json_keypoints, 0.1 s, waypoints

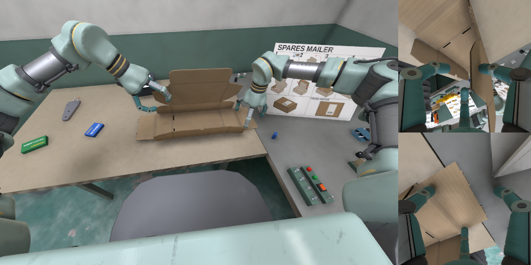R 532 -288 17, 0 -3 -100, -85 -53 2, 120, tips 0 -68 146, 58 34 147, -59 34 146. L 510 87 159, 6 -55 -83, 100 2 6, 59, tips 0 37 139, 33 -19 139, -32 -19 139. Base. Head -6 52. Camera 97 -6 483, 61 -7 -79, -11 -99 0
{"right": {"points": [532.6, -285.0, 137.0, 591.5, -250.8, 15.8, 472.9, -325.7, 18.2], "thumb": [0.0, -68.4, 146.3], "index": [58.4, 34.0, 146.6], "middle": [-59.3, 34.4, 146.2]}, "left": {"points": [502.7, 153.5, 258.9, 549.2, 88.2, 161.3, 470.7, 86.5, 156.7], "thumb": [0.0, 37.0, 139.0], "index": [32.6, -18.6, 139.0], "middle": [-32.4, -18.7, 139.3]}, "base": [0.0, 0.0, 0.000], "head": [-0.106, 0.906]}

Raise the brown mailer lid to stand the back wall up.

{"right": {"points": [532.0, -284.0, 120.9, 585.4, -259.4, -1.0, 479.0, -325.7, 3.5], "thumb": [0.0, -67.5, 147.0], "index": [58.7, 34.6, 146.6], "middle": [-48.5, 30.4, 149.3]}, "left": {"points": [462.8, 149.8, 241.7, 508.8, 87.6, 141.9, 431.6, 95.5, 132.1], "thumb": [0.0, 36.0, 138.0], "index": [32.9, -18.8, 139.0], "middle": [-33.0, -19.0, 139.7]}, "base": [-0.1, -0.7, 0.000], "head": [-0.110, 0.906]}
